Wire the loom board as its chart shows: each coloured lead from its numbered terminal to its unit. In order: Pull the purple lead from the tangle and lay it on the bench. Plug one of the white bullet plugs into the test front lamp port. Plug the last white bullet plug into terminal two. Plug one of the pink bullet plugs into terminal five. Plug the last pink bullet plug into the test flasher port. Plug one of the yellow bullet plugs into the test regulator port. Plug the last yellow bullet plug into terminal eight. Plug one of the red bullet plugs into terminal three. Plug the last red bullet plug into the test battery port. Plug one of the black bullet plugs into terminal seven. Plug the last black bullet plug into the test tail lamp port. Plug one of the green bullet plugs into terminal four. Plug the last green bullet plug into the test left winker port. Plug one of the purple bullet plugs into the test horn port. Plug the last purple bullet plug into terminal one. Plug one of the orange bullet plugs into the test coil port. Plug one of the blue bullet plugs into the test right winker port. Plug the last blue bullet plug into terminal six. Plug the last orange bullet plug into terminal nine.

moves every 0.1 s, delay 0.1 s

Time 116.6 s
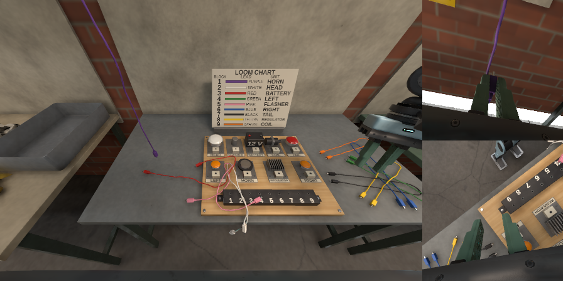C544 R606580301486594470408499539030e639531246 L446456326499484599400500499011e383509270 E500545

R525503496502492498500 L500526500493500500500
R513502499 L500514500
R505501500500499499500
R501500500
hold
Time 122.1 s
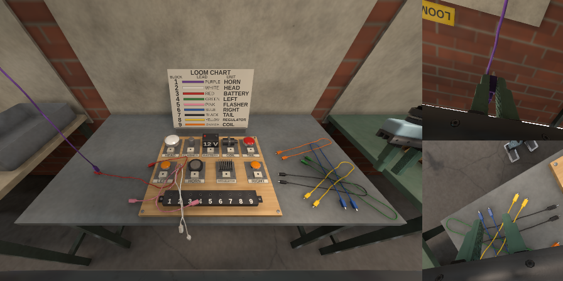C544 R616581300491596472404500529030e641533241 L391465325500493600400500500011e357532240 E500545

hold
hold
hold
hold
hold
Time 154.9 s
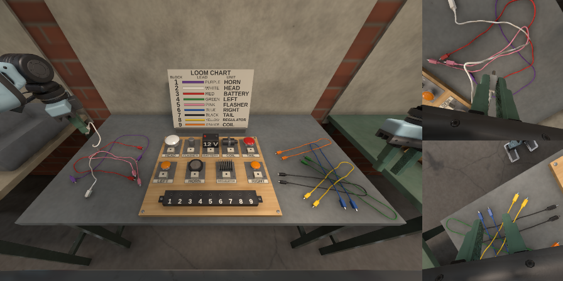C544 R616581300491596472404500529030e641533241 L383587350505600504443500582011e373535270 E500545

L499481504509476491500
L499473502511476491500
L498462500513477492500e483493474
L497451498515479492500e485490471
L497443494515483493500e486492472
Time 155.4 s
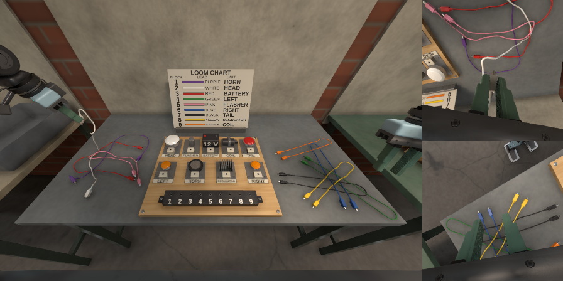C544 R616581300491596472404500529030e641533241 L383574351515595528412500548011e366534260 E500545

L497437491515487494500e489493475
L498435490514491495500e493490481
L498436489513493495500e495491484
L498434489513494496500e497490487
L498433489513495497500e499488490
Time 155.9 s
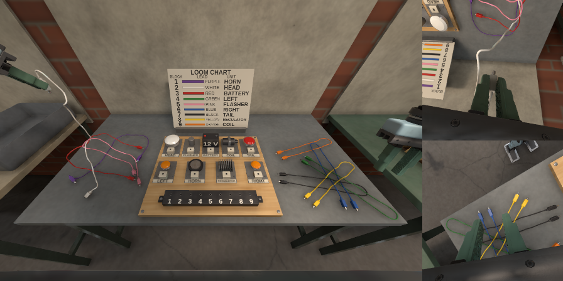C544 R616581300491596472404500529030e641533241 L381541347515582555403500526011e360529247 E500545

L498436488513495497500
L497434488513494497500
L496433488513494498500e504490502
L497434488513494499500e506489507
L497435488513494499500e507489508
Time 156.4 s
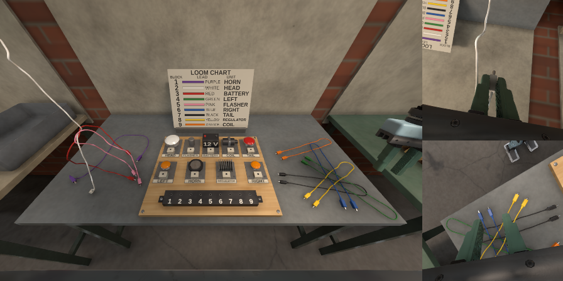C544 R616581300491596472404500529030e641533241 L380505340512565575401500516011e361523245 E500545

L497434488514494498500e509483510
L497434488514495499500e511482510
L497434488513495499500e515478513
L496438488513494499500e515478511
L497445490512494500500e515479509
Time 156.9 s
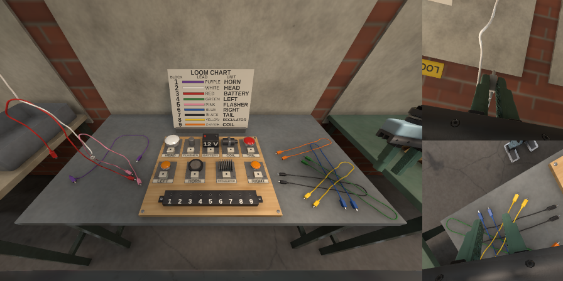C544 R616581300492596472404500529030e641533241 L378469334506545589400500506011e367514250 E500545

L497457492509496500500e514483509
L499473495506498500500
L499486498
hold
hold
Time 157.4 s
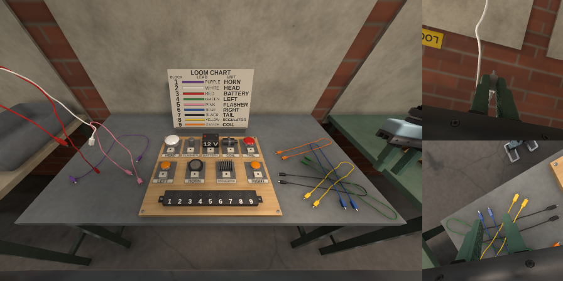C544 R616581300491596472404500529030e641533241 L377450330500532595400500500011e373506254 E500545

L500501500500499500500
hold
hold
hold
hold
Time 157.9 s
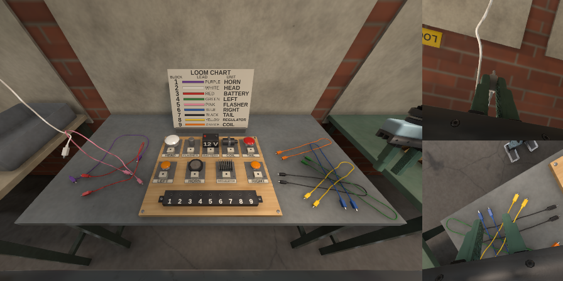C544 R616581300491596472404500529030e641533241 L377450330499532595400500499011e373506254 E500545

hold
hold
hold
hold
hold
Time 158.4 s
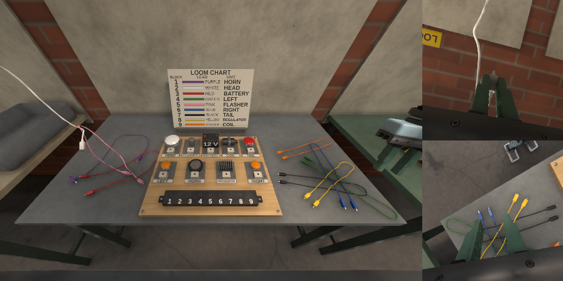C544 R616581300491596472404500529030e641533241 L377450330499532595400500499011e373506254 E500545

hold
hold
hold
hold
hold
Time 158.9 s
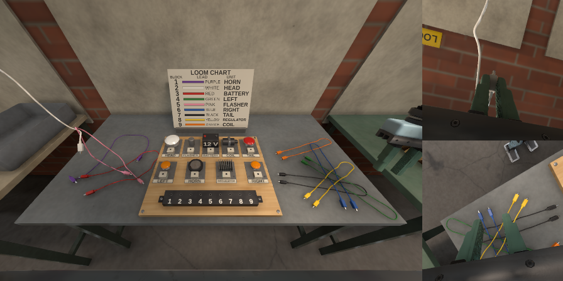C544 R616581300491596472404500529030e641533241 L377450330499532595400500499011e373506254 E500545

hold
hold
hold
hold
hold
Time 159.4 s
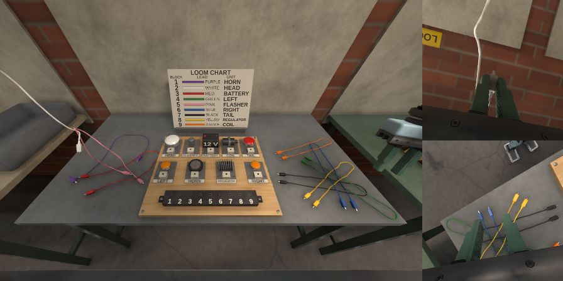C544 R616581300491596472404500529030e641533241 L377450330499532595400500499011e373506254 E500545

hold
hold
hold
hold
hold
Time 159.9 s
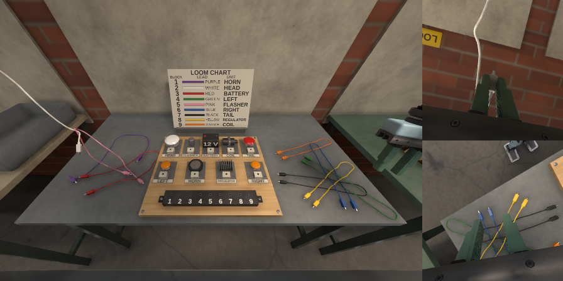C544 R616581300491596472404500529030e641533241 L377450330499532595400500499011e373506254 E500545

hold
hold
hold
L500500501
L500500508
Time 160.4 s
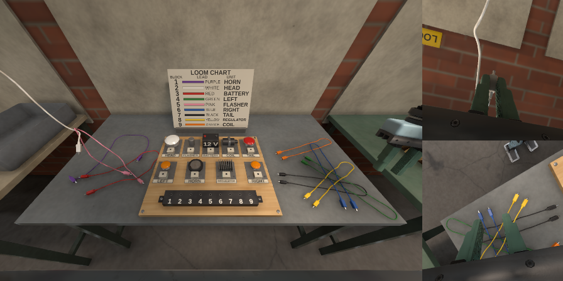C544 R616581300491596472404500529030e641533241 L377450330499532595400500499011e373506254 E500545

L500501516
L500503526
L499504532
L499505535
L499504534
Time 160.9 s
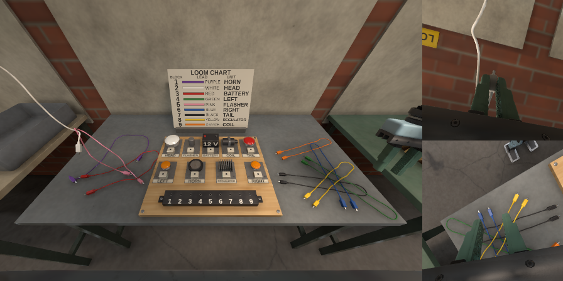C544 R616581300491596472404500529030e641533241 L377451342500532595400501499011e376505258 E500545

L500503527
L500510517498500501500
L500548499484500500500
L500575486474500500500e480524494
L498518496494500500500e494504496
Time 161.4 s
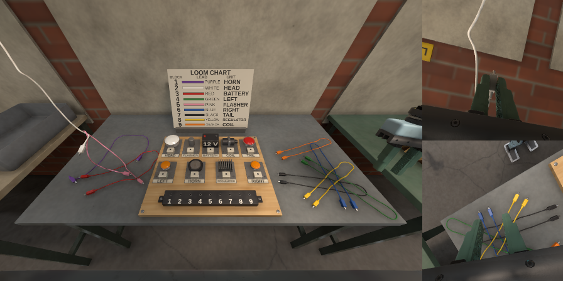C544 R615581300491596472404500529030e641533241 L377465350499545589400500499011e379506263 E500545

L499451510516500500500
L504485500503500500500
L504548488483500500500
L497515498496500500500
L495452511517500500500e513482502
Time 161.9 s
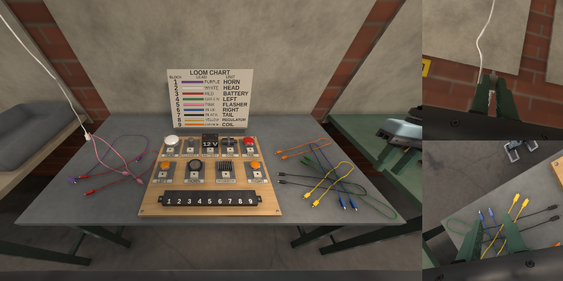C544 R615581300491596472404500529030e641533241 L377471349499551586400500499011e376509262 E500545

L502486501504500500500e503493498
L505549487483500500500e485517495
L498514498496500500500e495506499
L495443513519500500500e518479505
L501439511520500500500e518478503
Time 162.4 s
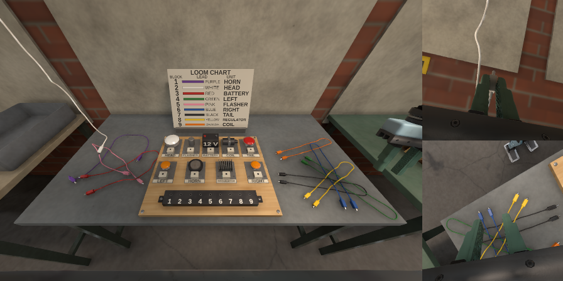C544 R616581300492596472404500529030e642533241 L376464350500544590400500500011e377509262 E500545

L504474504e507493501
hold
hold
L499501500
hold
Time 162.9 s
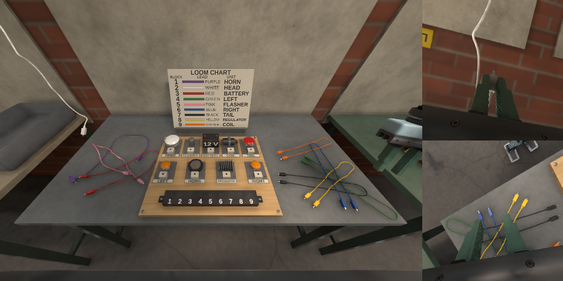C544 R616581300492596472404500529030e642533241 L377452352499532595400500499011e382503263 E500545

hold
hold
L499500500
hold
hold
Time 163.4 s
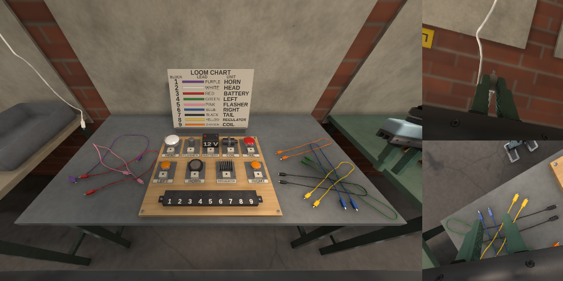C544 R616581300491596472404500529030e641533241 L377452352499532595400500499011e382503263 E500545

hold
hold
hold
hold
hold
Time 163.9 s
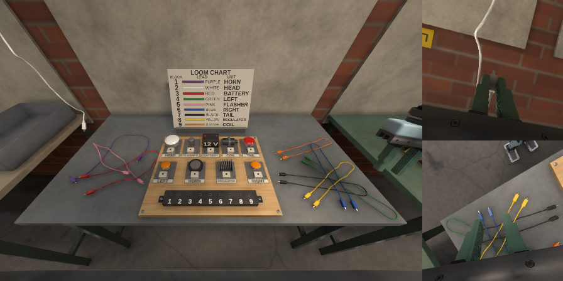C544 R616581300491596472404500529030e641533241 L377452352499532595400500499011e382503263 E500545

hold
hold
hold
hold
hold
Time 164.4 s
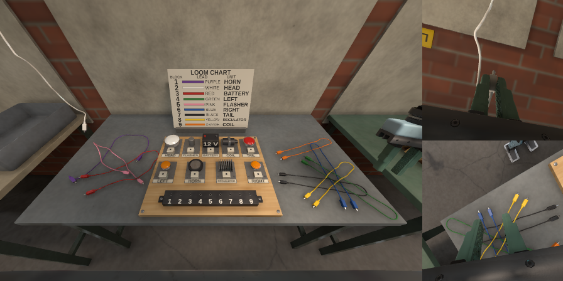C544 R616581300491596472404500529030e641533241 L377452352499532595400500499011e382503263 E500545

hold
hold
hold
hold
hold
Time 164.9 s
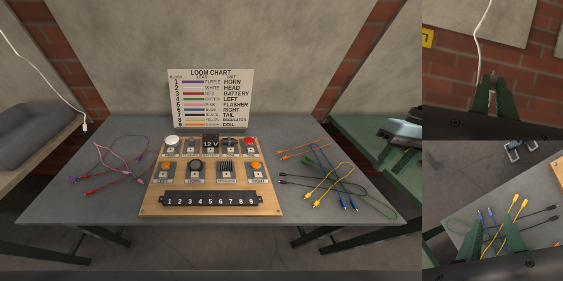C544 R616581300491596472404500529030e641533241 L377452352499532595400500499011e382503263 E500545

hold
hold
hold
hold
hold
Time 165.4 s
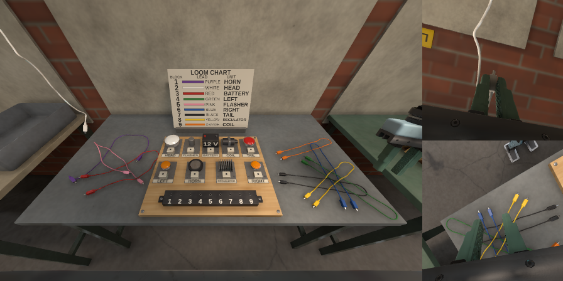C544 R616581300491596472404500529030e641533241 L377452352499532595400500499011e382503263 E500545

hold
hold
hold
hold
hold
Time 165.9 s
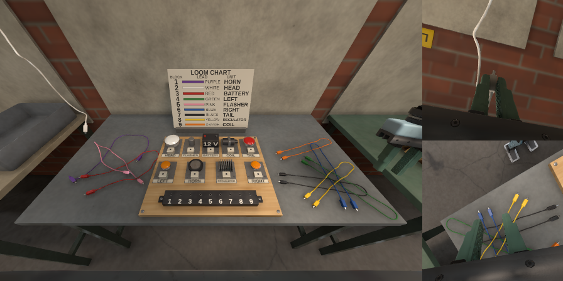C544 R616581300491596472404500529030e641533241 L377452352499532595400500499011e382503263 E500545

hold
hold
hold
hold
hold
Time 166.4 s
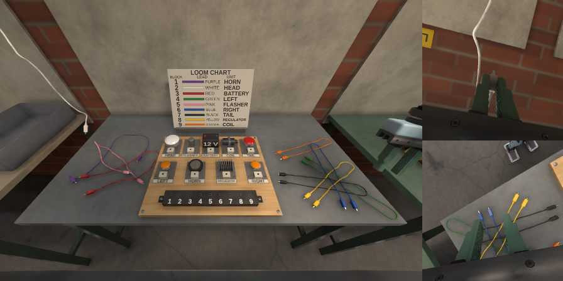C544 R616581300491596472404500529030e641533241 L377452352499532595400500499011e382503263 E500545

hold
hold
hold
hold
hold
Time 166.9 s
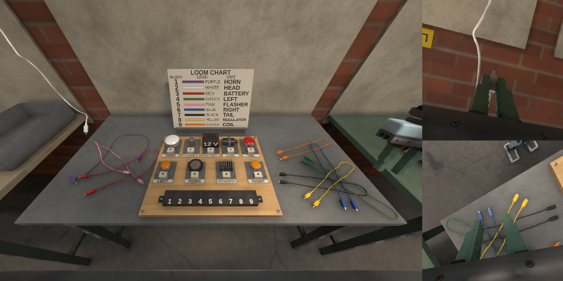C544 R616581300491596472404500529030e641533241 L377452352499532595400500499011e382503263 E500545

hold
L500511500
L501524500499500500500
L502541501498499500500
L507552501497499500500
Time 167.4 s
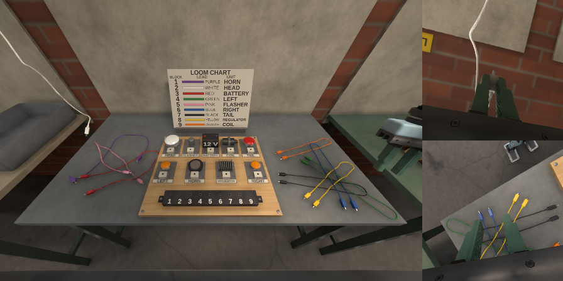C544 R616581300491596472404500529030e641533241 L377459352499533595400500499011e378507263 E500545

L520555502495498500500e479531492
L534552504493497499500e488520495
L548541506491497499500
L556532508490497499500
L560525509490497499500
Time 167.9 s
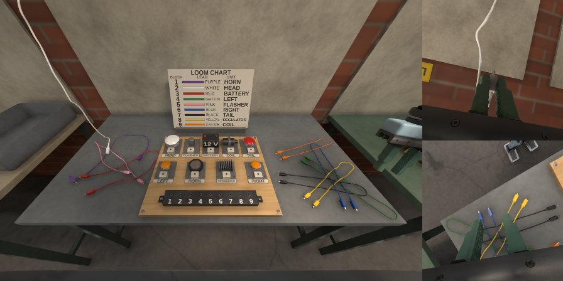C544 R616581300491596472404500529030e641533241 L393485354494543590400500493011e370521261 E500545

L560525509491497499500
L555531508491496499500
L549540507491496499500e518501519
L543548505492497499500e512508515
L536553504493498499500e509513514
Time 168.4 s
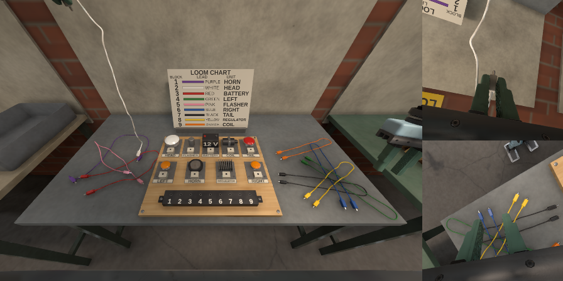C544 R616581300492596472404500529030e641533241 L422503358489557581401500486011e381519274 E500545

L530558504493498499500e507517513
L527561503494498499500
L522562503494497499500
L519562502494498498500
L517564501495498499500e504524508
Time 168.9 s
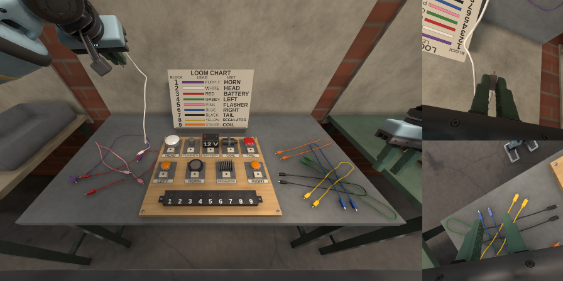C544 R616582300491596472404500529030e641533242 L437535360486566573402500481011e385530281 E500545

L515564501496498499500e503523506
L514564501495498499500e504525506
L513563501495498499500e507526507
L514565501495498499500e508527507
L514565501496498499500e509527506
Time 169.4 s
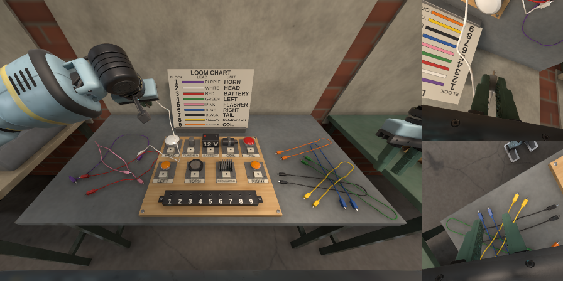C544 R616581300491596472404500529030e641533241 L445569360484573567403500477011e387543284 E500545

L513563501496498499500e510528505
L512560501496499499500e510527504
L508554500497499499500e508524502
L505545500498499499500e506520501
L503539500498499499500e505518500
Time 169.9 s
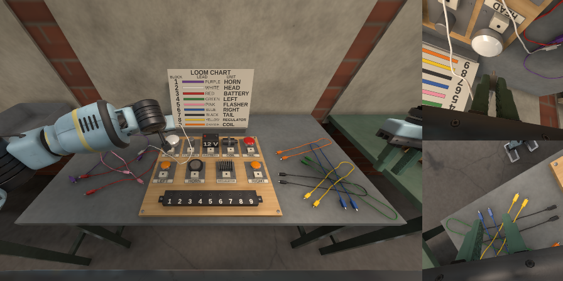C544 R616581300491596472404500529030e641533241 L451601361484577561403500474011e393557287 E500545

L501537500e504517499
L501532500499500500500e504514498
L500525500e503511498
L500514499
L500505499
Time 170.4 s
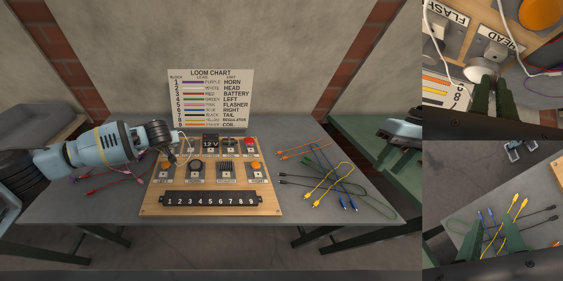C544 R616581300491596472404500529030e641533241 L452617361484579559404500474011e395566287 E500545

hold
hold
hold
hold
L502505498
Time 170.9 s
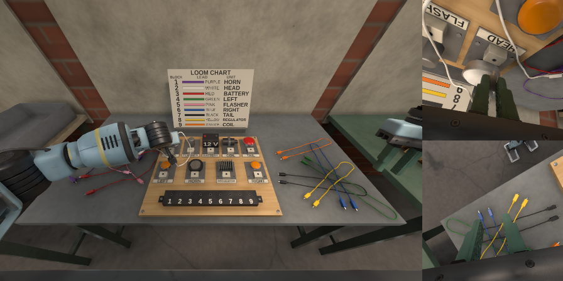C544 R616581300491596472404500529030e641533241 L452618361484579559404500474011e395566287 E500545

L503510496
L503512496
L502509498
L501509499
L499509500
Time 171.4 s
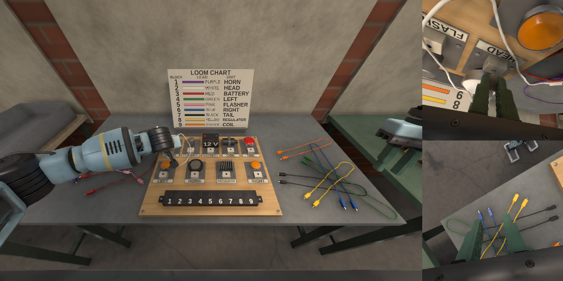C544 R616581300491596472404500529030e641533242 L453622359484579560404500474011e396568286 E500545

L499511500
L499512500
L499512500
L499510500
L499504500
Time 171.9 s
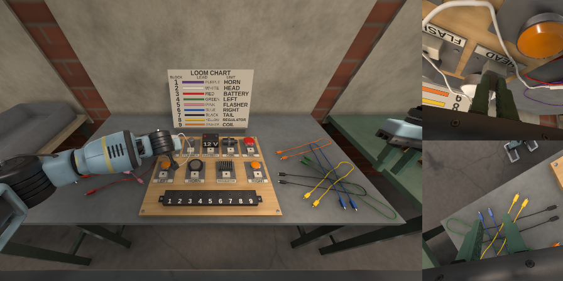C544 R616581300491596472404500529030e641533242 L453624360484578561404500474011e396570286 E500545

L499501500
hold
hold
hold
L499501500500500500510
hold
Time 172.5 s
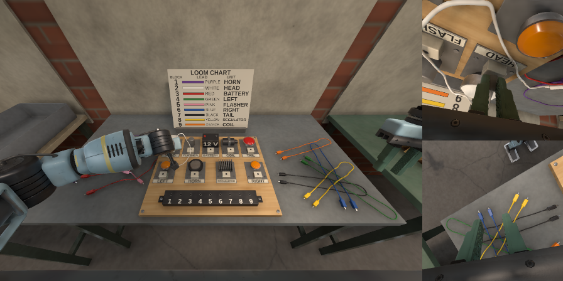C544 R616581300491596472404500529030e641533241 L453624359484578560403500474011e396570286 E500545

hold
hold
L502494497
L503485492e497491502
L503473489498502499500e493484501
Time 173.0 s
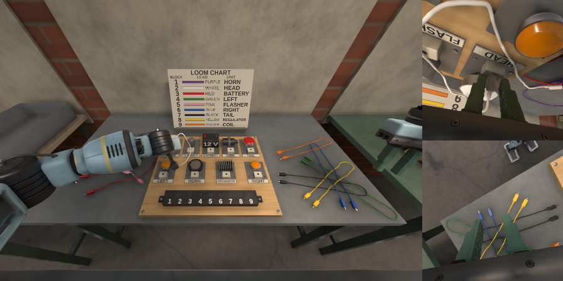C544 R616581300491596472404500529030e641533241 L453623359484578560403500474021e396570286 E500545

L502463488495505499500e489480499
L498460491490510498507e486476497
L493466495485516498500
L488475499482520498500
L483488499480522499500
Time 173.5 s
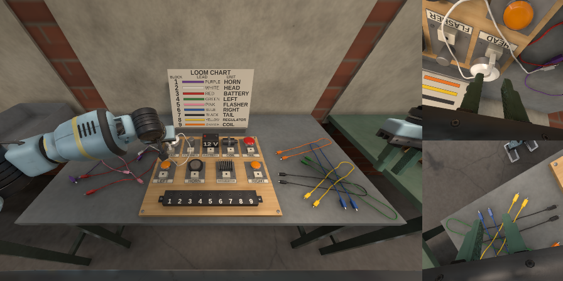C544 R616581300491596472404500529030e641533241 L452606354494586550401499488028e390559285 E500545

L480497498480522501500
L479501498480522502500
L479503498481522504500
L478503499481521506500
L476503499481522508500
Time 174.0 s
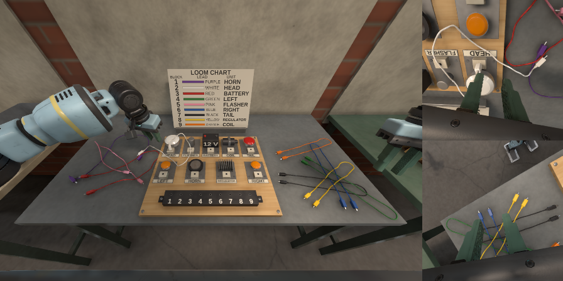C544 R616581300491596472404500529030e641533241 L442603353505599515404500529028e389554285 E500545

L476502498482522509500
L474501499484522511500
L474501499485522512500
L473501500485522514500
L473500501486522515500
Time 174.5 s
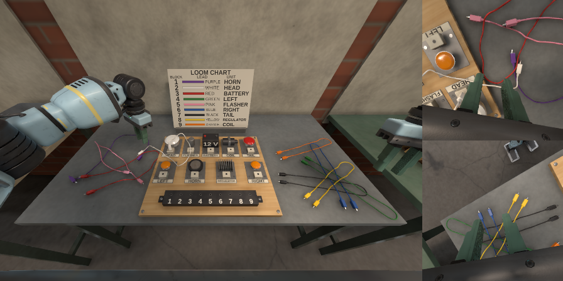C544 R616581300492596472404500529030e641533241 L428604352487598484423500564028e400551292 E500545

L473500502487522516500
L472500503489522517500
L473501503490522518500e513496504
L473504504491522519500
L476509505493521518500
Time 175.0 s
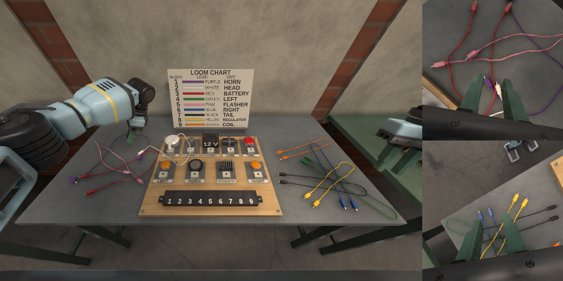C544 R616581300492596472404500529030e641533241 L414604353451584475455500589028e411549296 E500545

L479515505495521518500
L483516504496517515500
L489514503498512511500
L495509502500507506500
L498505501
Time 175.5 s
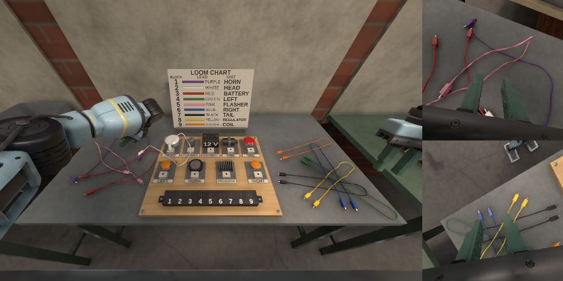C544 R616581300491596472404500529030e641533241 L404610356423563489486500599028e412552296 E500545

L499501500
L500500500500500500500
hold
L501501500500498498500
L502502500500494495500
L504504501502489491500
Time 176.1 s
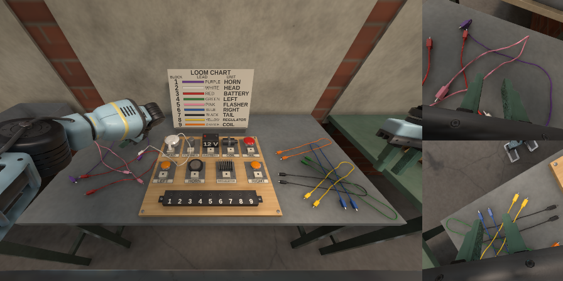C544 R616581300491596472404500529030e641533241 L403612356423563490487500599028e412553296 E500545

L507505503504484486500
L509506504505481483500
L509507504507479482500
L510507505509478483500
L509506506510478484500
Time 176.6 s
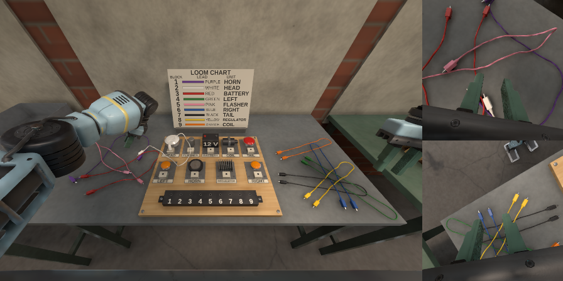C544 R616581300491596472404500529030e641533241 L407614358446581476459500591028e417555297 E500545

L509505507511479484500
L509505507512479485500
L508506508513479486500
L508506508514480487500e469500490
L506505507513482490500
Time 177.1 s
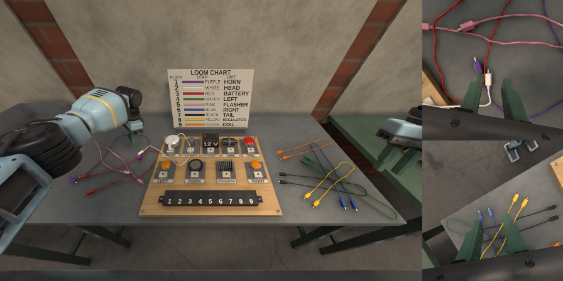C544 R616581300491596472404500529030e641533241 L412618361481596480426500568028e412556296 E500545

L504504505510487493500
L503504503506493496500
L501501502502497498500
hold
L500500500500500500500
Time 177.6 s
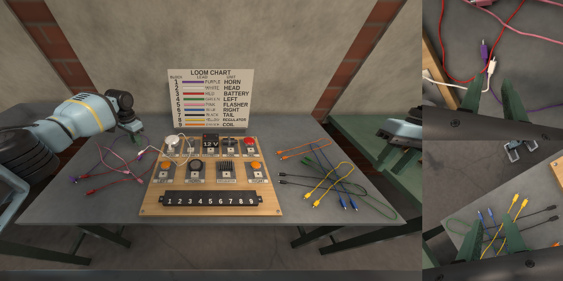C544 R616581300491596472404500529030e641533241 L414620364496600492414500551028e402557292 E500545

hold
hold
hold
L501491500501498500500
L502481501502494499490
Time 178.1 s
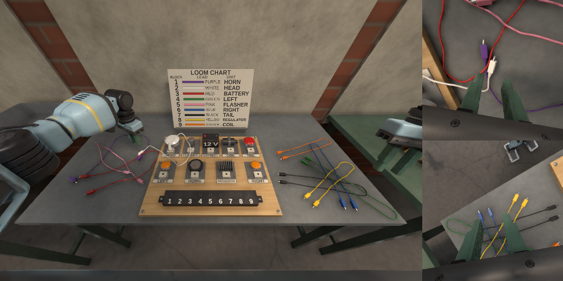C544 R616581300491596472404500529030e641533241 L414620364496600493414500551028e402557292 E500545

L503469502503489499500
L506464503504483499500
L508469504506478498500
L510482505507475498500
L510493505507473499500e493496497
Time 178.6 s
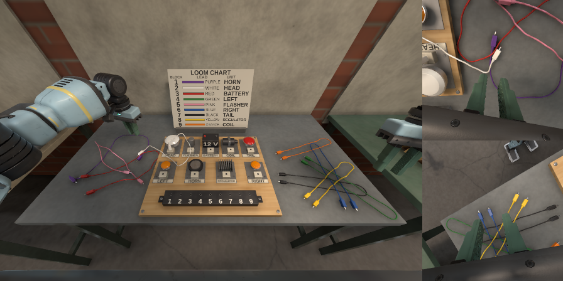C544 R616581300491596472404500529030e641533241 L417604365499600500403499524018e397551290 E500545

L511499506507473500500
L511501506507473501500
L510502505507473502500
L510502505506472502500
L510502505506472503500
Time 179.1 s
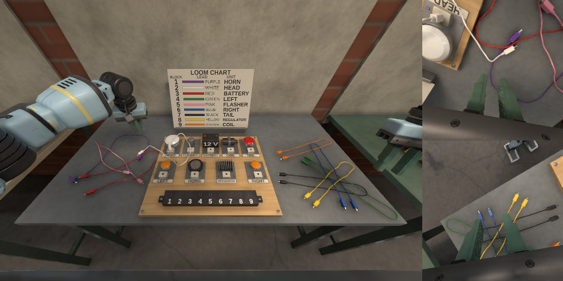C544 R616581300491596472404500529030e641533241 L423604368494599512404497473018e395551289 E500545

L510502505506473504500
L509504504506473504500e511498506
L508509504505473505500
L507516503505474505500
L507528502504476505500
